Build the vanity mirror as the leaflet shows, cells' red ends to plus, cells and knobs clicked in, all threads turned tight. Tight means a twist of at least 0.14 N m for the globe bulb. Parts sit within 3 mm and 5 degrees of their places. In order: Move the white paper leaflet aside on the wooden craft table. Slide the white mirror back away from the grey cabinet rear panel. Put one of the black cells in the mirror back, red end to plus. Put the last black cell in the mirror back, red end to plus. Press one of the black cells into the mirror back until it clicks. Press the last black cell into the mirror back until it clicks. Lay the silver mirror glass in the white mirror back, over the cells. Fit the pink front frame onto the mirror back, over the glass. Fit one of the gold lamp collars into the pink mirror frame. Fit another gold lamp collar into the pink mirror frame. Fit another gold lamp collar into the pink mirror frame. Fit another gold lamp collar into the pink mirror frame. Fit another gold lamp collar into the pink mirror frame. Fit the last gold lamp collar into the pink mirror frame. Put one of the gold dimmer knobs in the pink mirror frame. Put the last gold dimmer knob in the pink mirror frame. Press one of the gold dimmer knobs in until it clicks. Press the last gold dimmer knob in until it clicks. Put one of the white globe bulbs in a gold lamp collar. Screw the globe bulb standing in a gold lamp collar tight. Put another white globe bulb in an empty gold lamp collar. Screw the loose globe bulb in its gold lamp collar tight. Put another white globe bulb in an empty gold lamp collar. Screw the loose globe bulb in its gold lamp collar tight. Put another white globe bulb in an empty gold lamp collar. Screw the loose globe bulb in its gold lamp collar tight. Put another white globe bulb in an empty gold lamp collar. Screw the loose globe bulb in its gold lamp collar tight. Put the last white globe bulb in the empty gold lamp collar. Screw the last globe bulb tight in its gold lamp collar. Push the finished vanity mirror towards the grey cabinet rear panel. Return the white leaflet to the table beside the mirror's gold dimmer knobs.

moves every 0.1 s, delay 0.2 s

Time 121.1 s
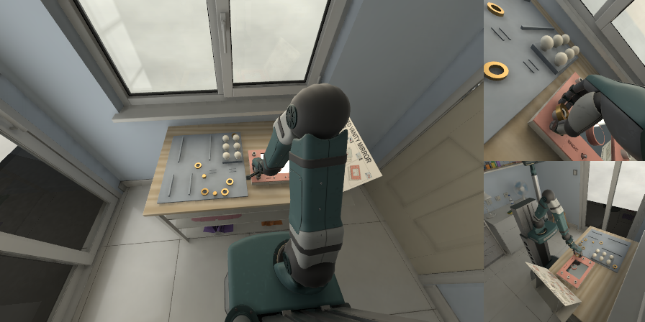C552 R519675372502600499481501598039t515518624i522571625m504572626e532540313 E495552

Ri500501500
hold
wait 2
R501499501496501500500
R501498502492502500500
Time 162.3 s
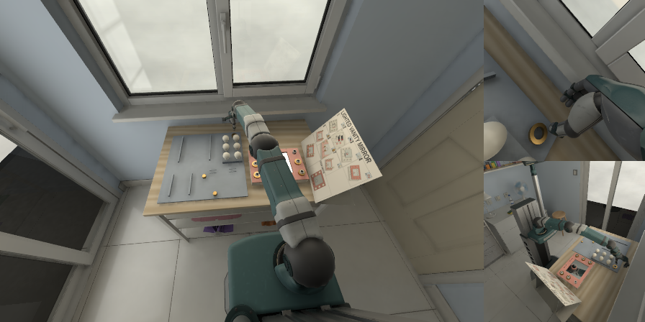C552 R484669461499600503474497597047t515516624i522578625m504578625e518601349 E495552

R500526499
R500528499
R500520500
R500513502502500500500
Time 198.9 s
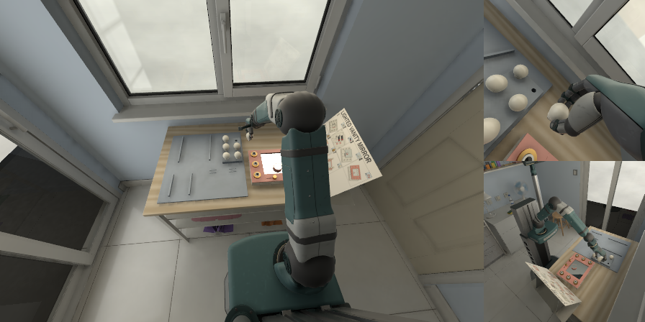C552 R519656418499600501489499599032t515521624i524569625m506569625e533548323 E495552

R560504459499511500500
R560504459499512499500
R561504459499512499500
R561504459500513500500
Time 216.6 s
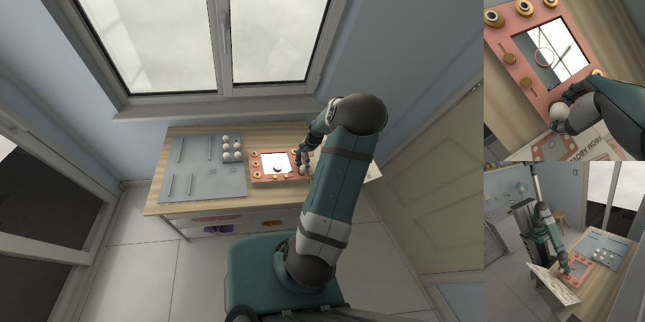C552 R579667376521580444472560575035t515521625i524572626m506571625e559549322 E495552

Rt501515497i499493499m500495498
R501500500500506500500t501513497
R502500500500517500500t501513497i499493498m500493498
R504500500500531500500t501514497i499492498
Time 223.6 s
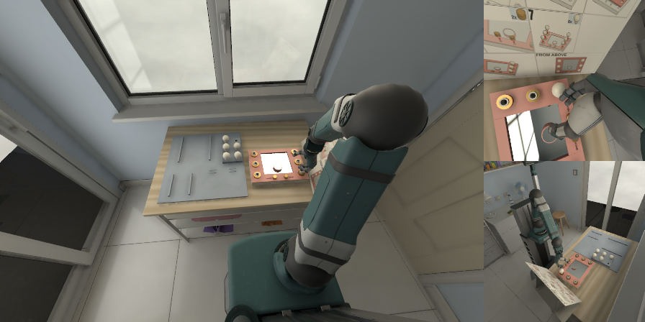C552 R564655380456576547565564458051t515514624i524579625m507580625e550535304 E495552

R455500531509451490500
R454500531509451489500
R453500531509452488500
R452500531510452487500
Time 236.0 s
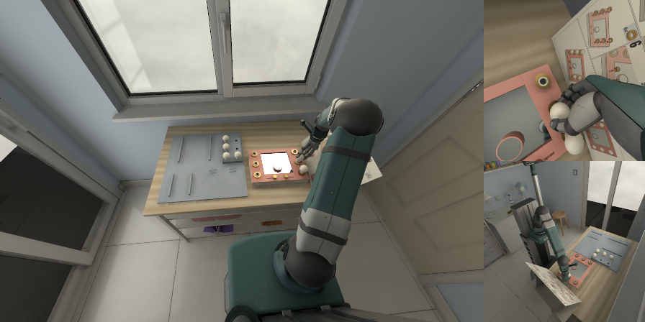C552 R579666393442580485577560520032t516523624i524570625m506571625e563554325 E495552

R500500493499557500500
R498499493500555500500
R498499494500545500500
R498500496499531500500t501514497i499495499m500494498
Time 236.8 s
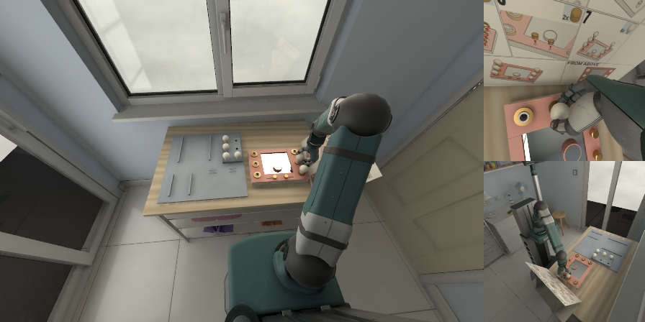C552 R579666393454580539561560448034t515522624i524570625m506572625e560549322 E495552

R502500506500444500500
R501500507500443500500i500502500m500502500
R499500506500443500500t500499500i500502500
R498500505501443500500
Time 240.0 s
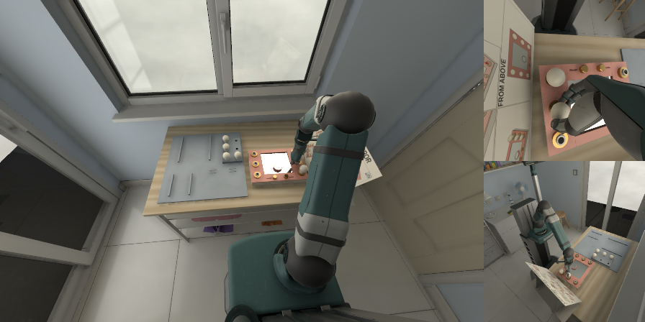C552 R577666393548580535436560452033t515524624i523571625m506573625e553550325 E495552

R500500507501557500500
R501500507501557500500
R503500507500557500500
R505500506501557500500
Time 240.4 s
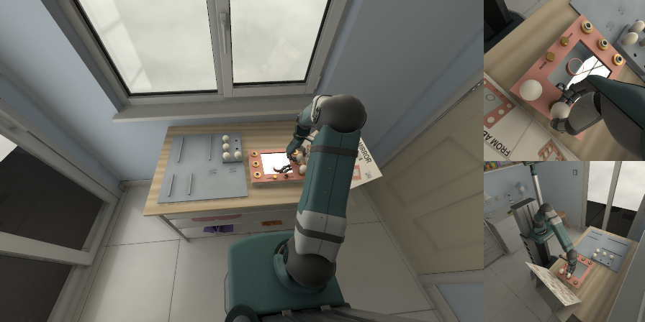C552 R577666393559580489421560514033t516524624i524571625m506573625e554555329 E495552

R506500506501556500500
R507500505501557500500
R508500503500557500500
R508500502500556500500
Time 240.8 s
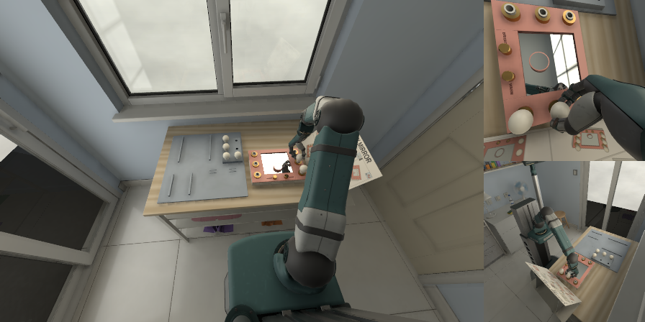C552 R578667394526580446465560572033t517524624i524571625m506572625e557559332 E495552

R508500501500557500500
R508500499500557500500t499517495
R508500498500557500500
R508500497500557500500
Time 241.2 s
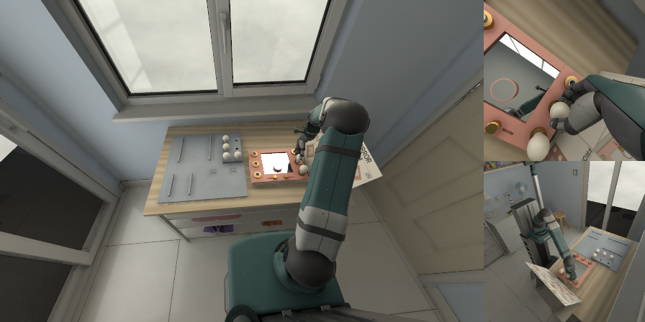C552 R578667394484580442521560577033t517524624i524571625m506572625e561559331 E495552

R507500495500557500500
R506500494500557500500
R504500493500557500500
R503500493500557500500
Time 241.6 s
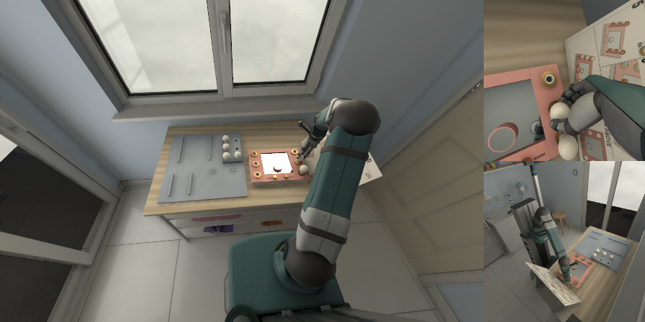C552 R579667394446580473571560536033t516523624i524570625m506571625e563555327 E495552

R502500493500556500500
R500500493499556500500
R498499493499555500500
R498499495500545500500
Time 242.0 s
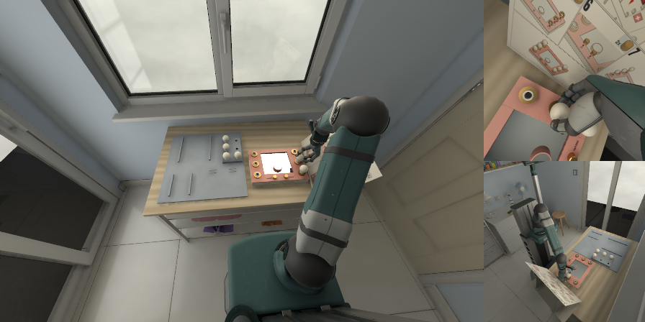C552 R579667393444580522575560472033t515523624i524570625m506571625e561551323 E495552

R498500496500531500500t501514497i499495499m500494498
R500500499500506500500t500505499i500498499m500498499
R502499501500483500500t500499500i500501500m500501500
R503499503500462500500t500497500i500503500m500503500
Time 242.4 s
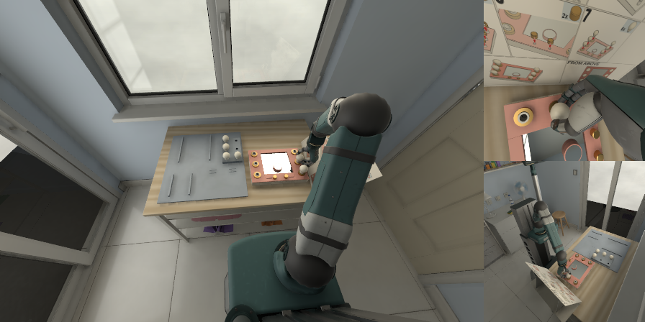C552 R578667393458580543556560443033t515523624i524570625m506571625e560549321 E495552

R503500504500449500500t500496500i500504500m500504500
R502500506500444500500
R501500506500444500500i500501500
R500500506500443500500i500501500
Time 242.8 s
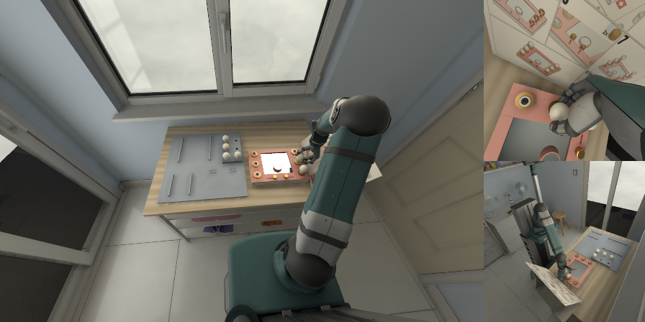C552 R579667393440580508579560489041t515519624i524574625m506575625e562552324 E495552

R498500506500444500500
R497500505500443500500
R496500504500443500500m501500500
R495500504500443500500
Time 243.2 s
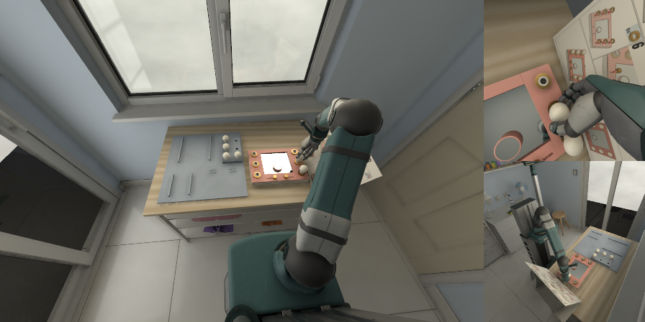C552 R579667394454580461561560551042t515518624i524575625m506576625e563557328 E495552

R494500503500444500500
R494500501500444500500
R493500499500443500500i500501500
R494500498500443500500
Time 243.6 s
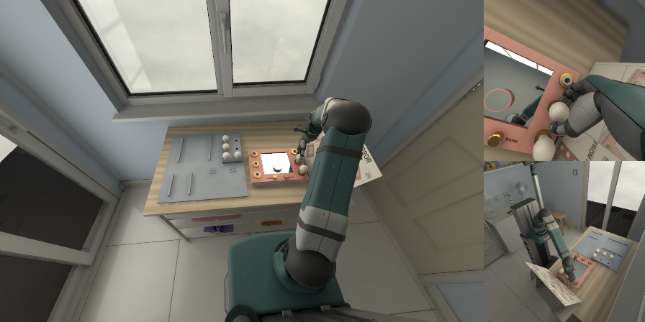C552 R578667394497580440503560580042t515518624i524575625m507576625e560559331 E495552

R494500498500444500500
R495500497500444500500
R496500495500444500500
R497499494500444500500
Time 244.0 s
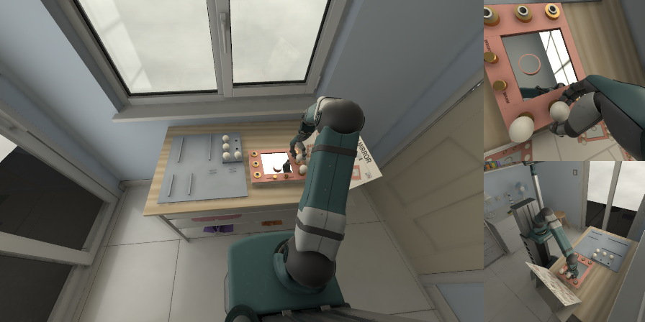C552 R577667394543580458443560556043t515518624i524576625m507576625e556558331 E495552

R498499494500443500500
R500499494500443500500
R501500494499443500500
R502500494500444500500
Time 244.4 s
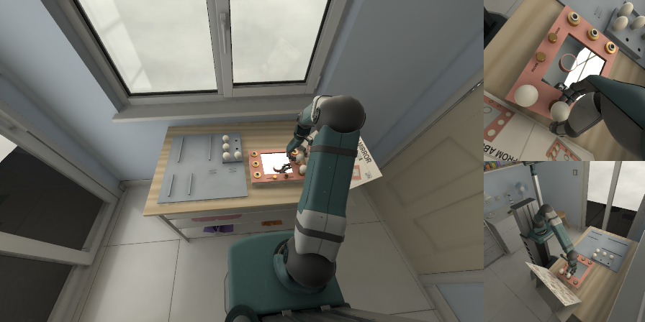C552 R577667393560580503420560496043t515518624i524576625m507576625e554553328 E495552

R503500495500446500500t500505500i500496500m500496500
R503500496500455500500
R502500498499467500500t500505500m500499500
R501500499500482500500t500504500i500496500m500501500
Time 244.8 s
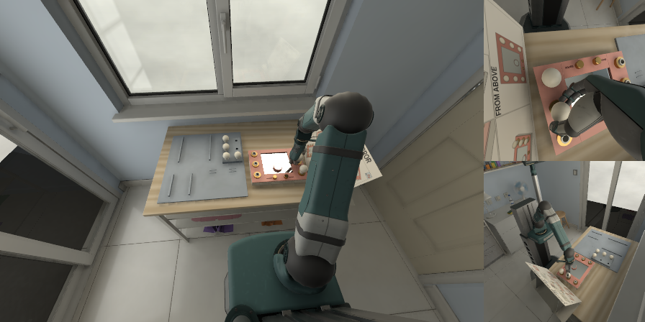C552 R577667392539580546448560439036t515522624i524573625m507573625e554550324 E495552

R501500499500494500500t500502500i500500501m500499500
Rt501509498i499497500m500495499
Rt501513497i499496499m499493498
R500500501500502500500t501511498
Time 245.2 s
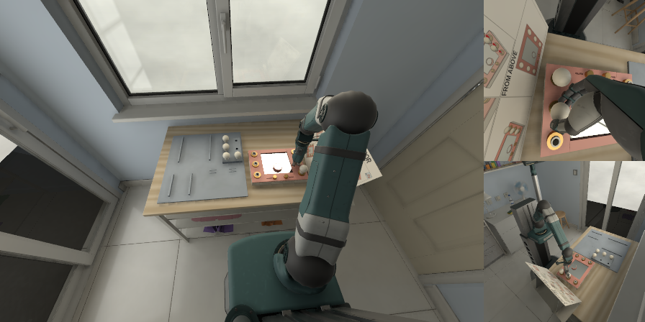C552 R577667392534580550455560434035t515523624i524572626m507573625e554549323 E495552

R499500501500512500500t501511498i500496499
R498500502500524500500t501513497i499495499m500494498
R497500504500539500500t501511497i499496499
R497500505500550500500m500494499
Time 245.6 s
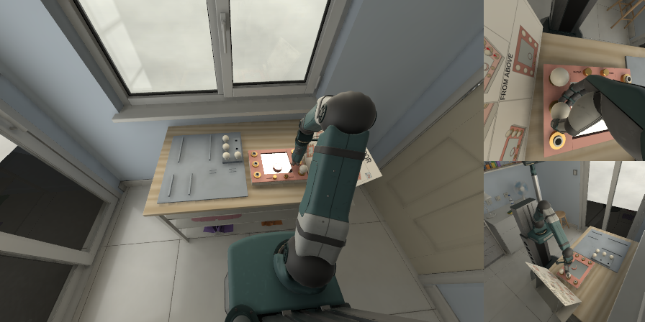C552 R577667392542580543444560443033t515524624i524572625m506573625e554550324 E495552

R498500506500555500500t501510498
R499501507501557500500t501511498i500494499
R500501507501557500500
R502500507501557500500t500513497m500492498
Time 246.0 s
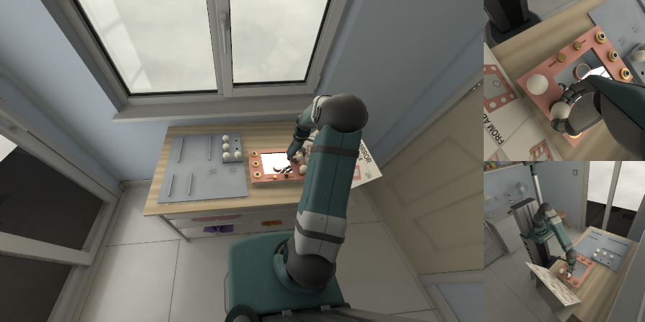C552 R577667393560580501420560498033t516524624i524572625m506573625e554554328 E495552

R504500506500557500500t500515496i499493499
R505500506500557500500t500513497i499494499m500493498
R506500505501556500500t500514497i498493499m500492498
R507500503501556500500t500516496m500491498
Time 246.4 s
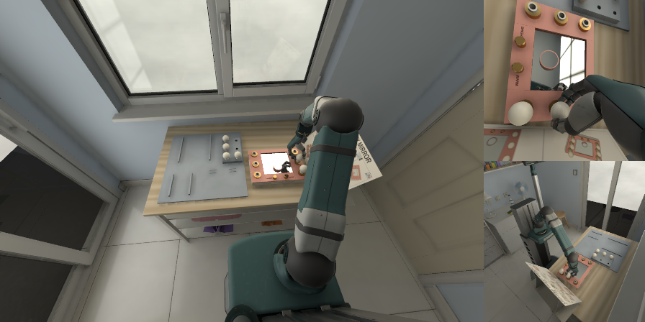C552 R577667394541580456445561557033t516524624i525572625m506573625e557558332 E495552

R508500502500557500500
R508500501500557500500
R508500499500557500500
R508500498500557500500
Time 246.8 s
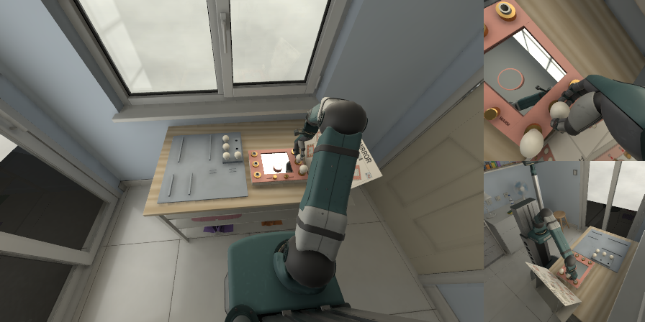C552 R578667394490580441513560579033t516524624i524571625m506572625e560559331 E495552

R508500497500557500500
R507500495500556500500
R506500494500557500500
R504500494500557500500
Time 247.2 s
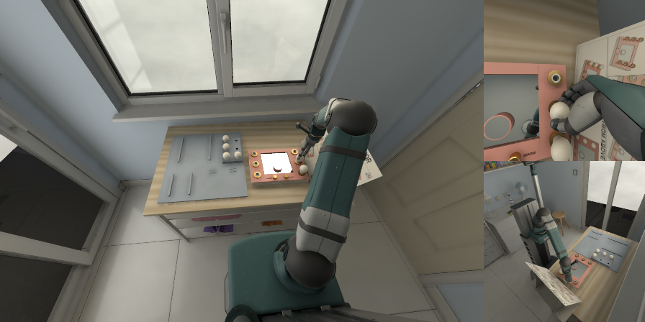C552 R579667394453580463562560550033t516523624i524571625m506572625e563557328 E495552

R503500493500557500500
R502500493499557500500
R500500493499557500500
R499500493500555500500
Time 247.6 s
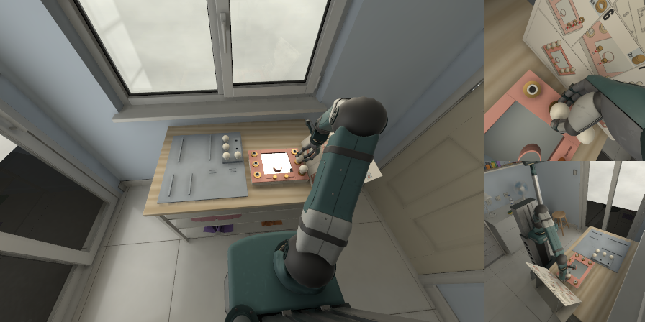C552 R579667393441580510579560488033t515523624i524570625m506571625e562552324 E495552

R498500494500545500500
R498500496499531500500t501513497i500496499m500495498
R500500499499507500500t500504499i500499499m500498499
R502500501500484500500t500499500i500501500m500501500
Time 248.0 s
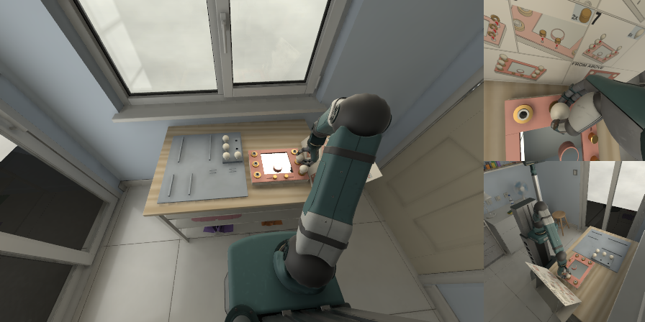C552 R578667393459580544554560441033t514523624i524570625m506572625e560549322 E495552

R503500502500466500500t500497500i500503500m500503500
R503500504500454500500t500496500i500504500m500505500
R502500505500449500500m500503500
R501500505500448500500
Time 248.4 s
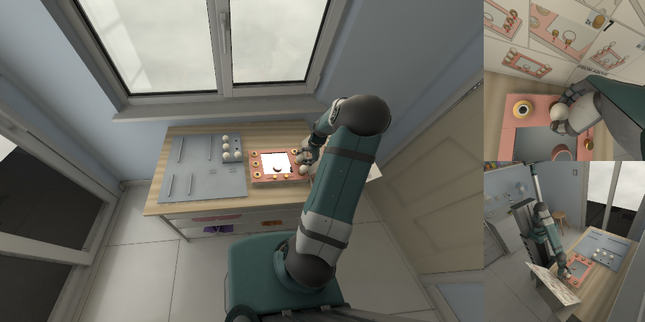C552 R579668393444580523574560470039t514519624i524573625m506575625e561551323 E495552

R500500505500449500500
R499500505500449500500t501499500
R498500505501448500500t501500500
R497500505501449500500i500501500
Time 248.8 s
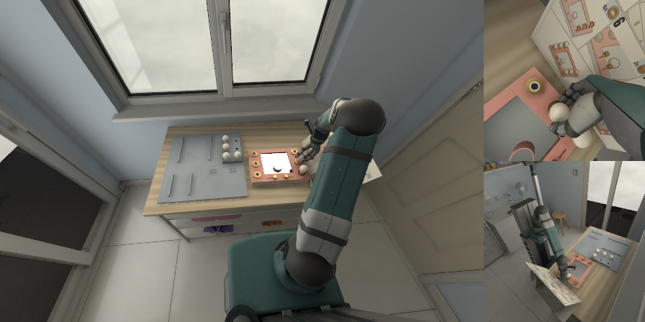C552 R579668393444580478574560528043t514518624i524575625m506576625e563555327 E495552

R496499504500449500500
R495500503500450500500t501505500i500496500m500495500
R496500502500459500500
R497500501500471500500t500505500m500495500
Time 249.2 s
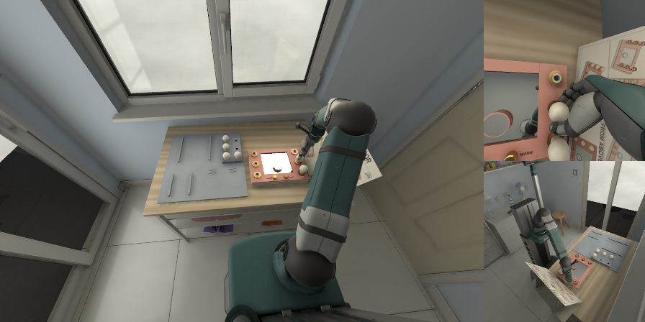C552 R578668394474580446535560572041t515519624i524575625m506575625e562559330 E495552

R498500500500484500500t500499500i500496500m500495500
Ri500501500m500498500
Rt500507499i500498500m500498499
Rt501515497i499495499m500495498
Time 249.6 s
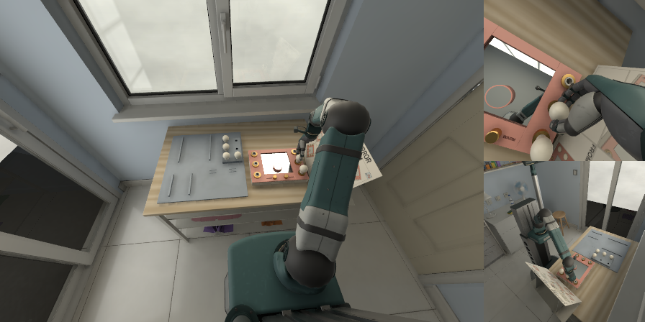C552 R578667394490580441514560579036t515520624i524572625m506570625e561559331 E495552

hold
Ri499494499m500493498
R501500500500509500500t501518496i499490498m500490497
R503500499500524500500t502522494i499489498m500488496
R504500498500536500500t503526492i499487497m499486495
R504500497499540500500t503525493i498489498m499487496
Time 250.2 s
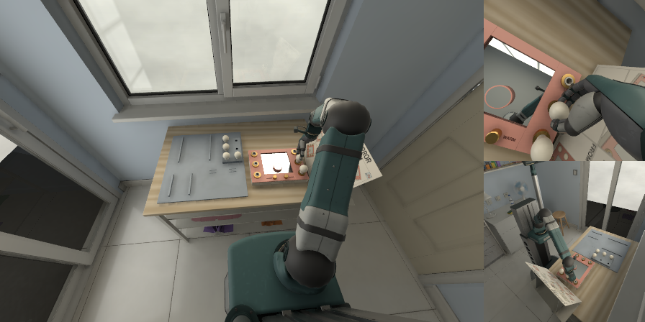C552 R578667394484580442522560577033t515523624i524571625m506570625e561559331 E495552

R504500497499541500500t503526492i498488497m499487495
R503500497500540500500t504529490i498486496m500485494
R502500497500537500500t504533488i498485496m500484494
R502500497499532500500
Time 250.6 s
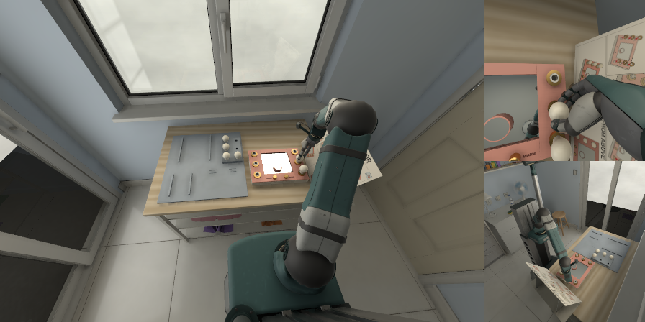C552 R579668394455580461560560553032t514523624i524570625m505569625e563556328 E495552

R502500498499528500500
R501500498499526500500t506533489
R501500497499526500500
R501500497499526500500
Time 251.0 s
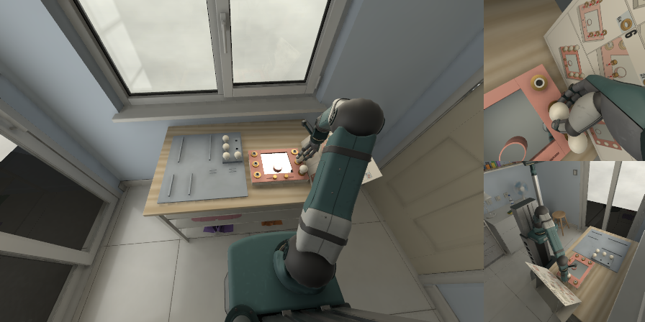C552 R579668393442580485577560520031t512523624i524569625m506570625e563554326 E495552

R500500497499526500500t510533488i498487496
R500500497499527500500
R500500497499527500500t513533488
R500500497499526500500
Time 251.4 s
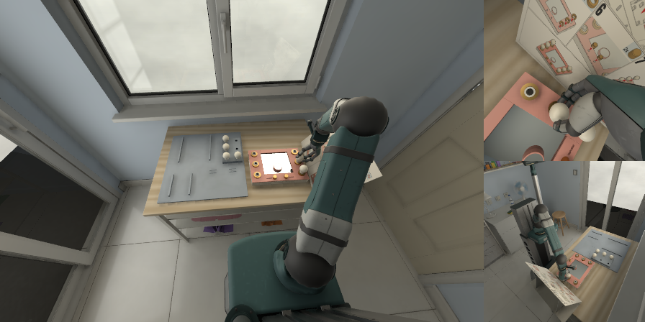C552 R579668393440580508579560490031t509523624i525568625m506570625e562552324 E495552

R500500498499521500500
Rt516533488
hold
hold
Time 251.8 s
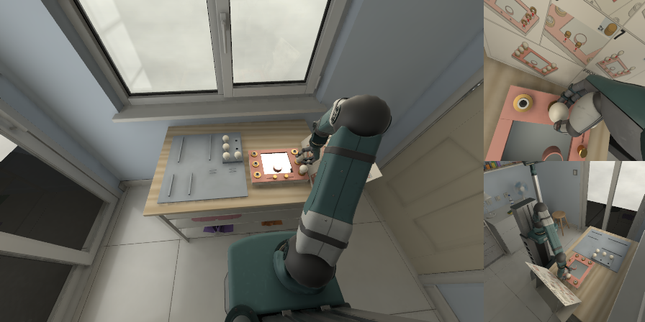C552 R579667392446580526572560466029t508524624i525568625m506569625e561550323 E495552

R500500501500510500500t518533488i497487496
R500500500500519500500
R500500501500515500500
Rt519533488i497486496
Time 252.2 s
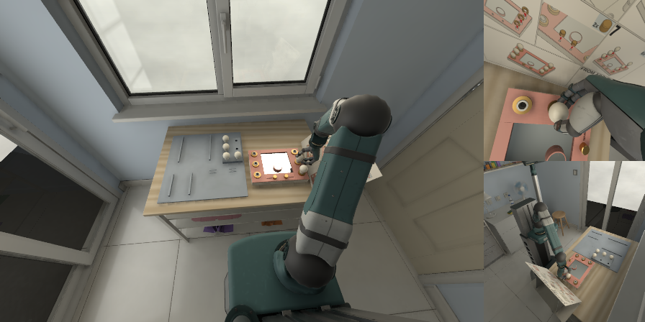C552 R579667392449580531569560459029t508525623i525568625m506568625e561550322 E495552

hold
Rt520533488m500487495
Rt516525492i497489497m500490496
Rt506509499i499496499m500497499
Rt500499500i500501500m500501500
Rt500497500i500503500m500503500
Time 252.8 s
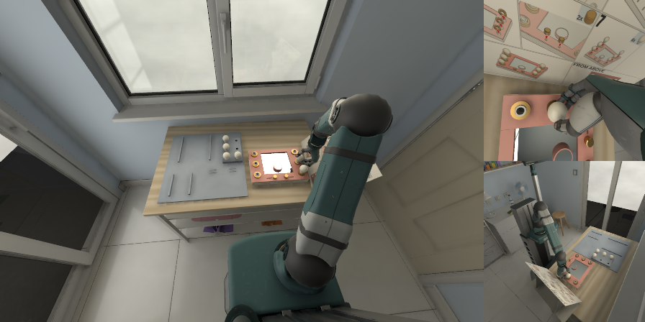C552 R579667392451580536565560453029t507524624i525569625m505567624e561549322 E495552

Rt501495500i500505500m500505500
Rt506490500i500511500m501511500
Rt508491500i500506500m501512500
Rt506495501m501506501
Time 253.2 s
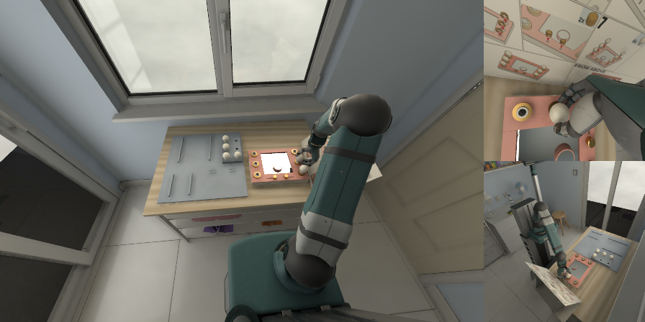C552 R579668393452580536564560453046t510516624i525578625m506576625e560550322 E495552

Rt503500501i499500501m500500501
Rm500498500
Rt501502500
hold
hold
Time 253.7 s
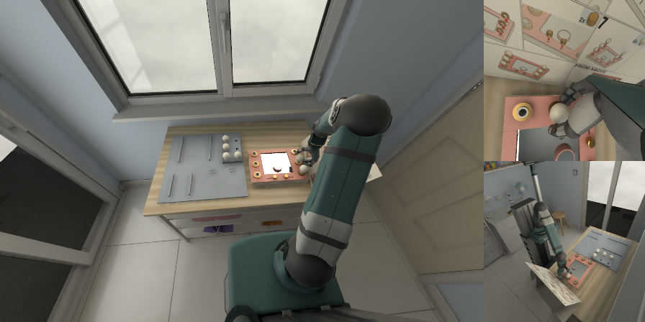C552 R579668393452580536564560453049t515515625i524579626m506579625e560550322 E495552

R505486495500501500500t500499500i500501500m500501500
R510472492500503500500t500499500
R509470492500502500500
R502478497500498500500
R487486503502488499500
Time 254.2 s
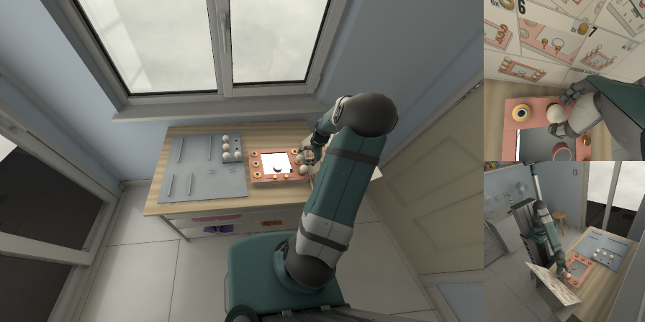C552 R582659390453580537563560451050t515514624i524579626m506579625e560545317 E495552

R473491506506477497500
R460496508509465495500
R451499511510456493500
R446500513510453492500
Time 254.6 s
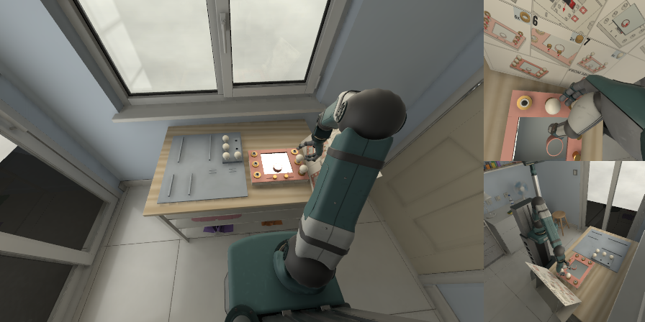C552 R574655391447579530574561471050t515514624i524579626m506579625e555542314 E495552

R444500512510453491500
R443500512511453490500
R442500512512453489500
R440500512512453488500
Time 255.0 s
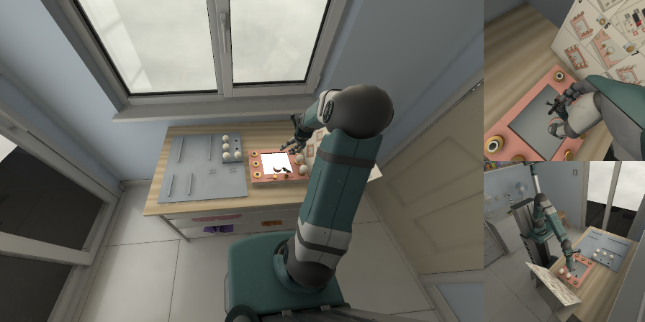C552 R552655395445584503579550535050t515514624i524579626m506579625e547540313 E495552

R440499511512454487500
R439499511513454486500
R438500510514454485500
R437501509515455484500
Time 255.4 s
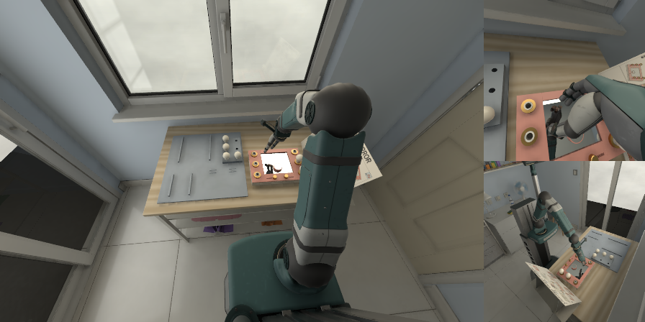C552 R529655399466593487543527586050t515514624i524579626m506579625e538540314 E495552

R438501508515458485500
R446503506512468488500
R457504505508478493500
R474503503504489497500
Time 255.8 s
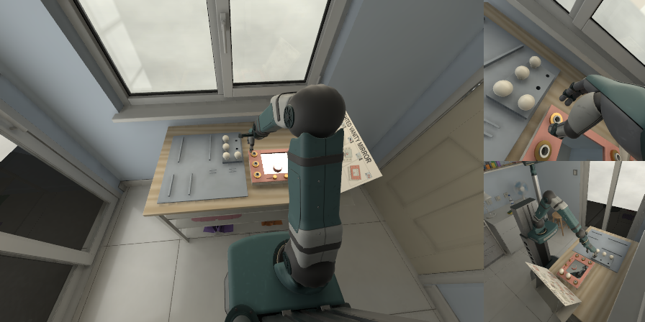C552 R505656403495600495486504599050t515514624i524579626m506579625e529542315 E495552

hold
hold
hold
hold
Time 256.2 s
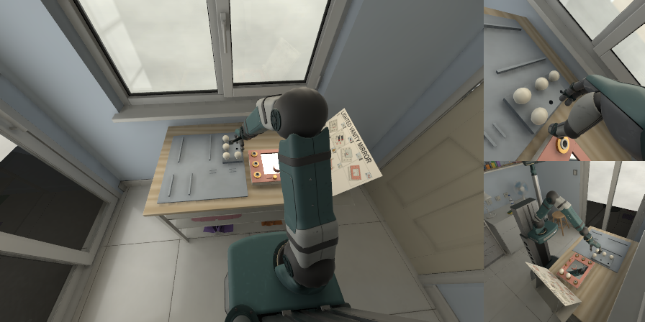C552 R497657404500600500472500596050t515514624i524579626m506579625e526543316 E495552

hold
R495513499500499500500
R491526498500498500500
R491531499
R495527499501499500500t500505500i500495500m500495500
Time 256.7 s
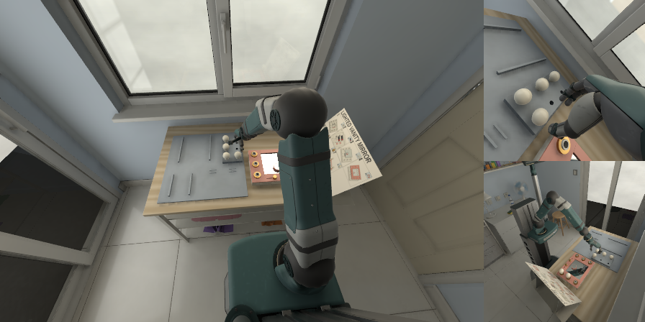C552 R495660404500600500471500596050t515514624i524579626m506579625e524546319 E495552

R498524499
R499521499t500505500i500494500m500495500
R499513500t500504500i500494500m500496500
Rt500504500i500494500m500496500
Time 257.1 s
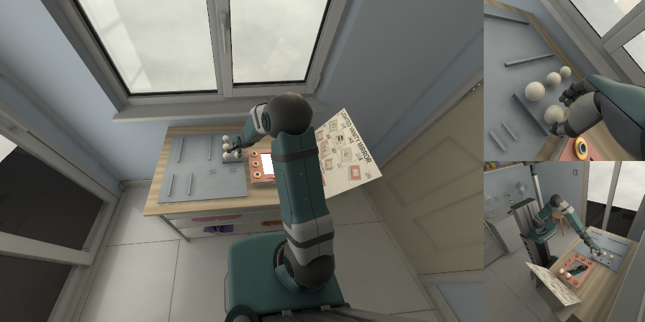C552 R493671404500600500470500595042t515518624i524575626m506575625e522551325 E495552

R500500500500500500500t500504500i500494500m500496501
Rt500499500i500499499m500496500
Rt500501500i500497499m500499500
Rt501508499i499495499m500498499
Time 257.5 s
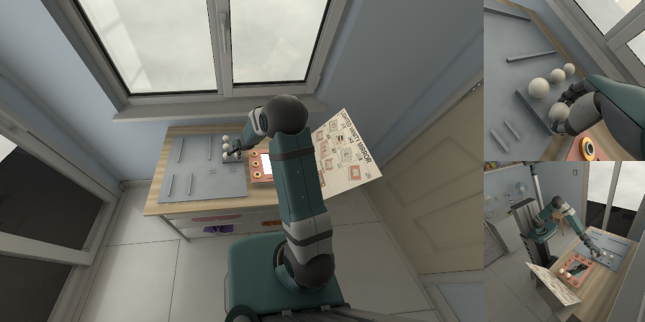C552 R493674404500600500470500595035t515520625i524570626m506571626e522552325 E495552

Rt501514497i499493499m500497498
Rt502517496i499492498m500495498
R500499500
R500494500i499491498m500494498
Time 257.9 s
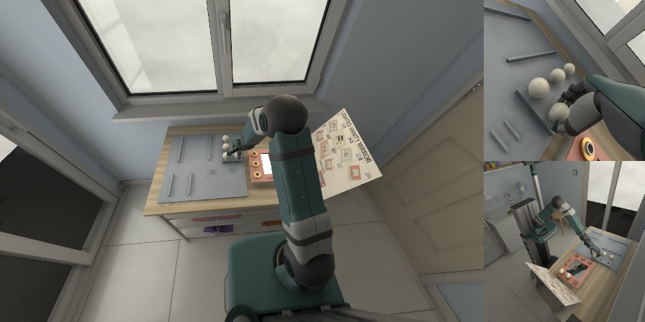C552 R493674404500600500470500595033t515521624i524569626m506570625e522552325 E495552

R500489500
R500487500
R501485500
R502478500
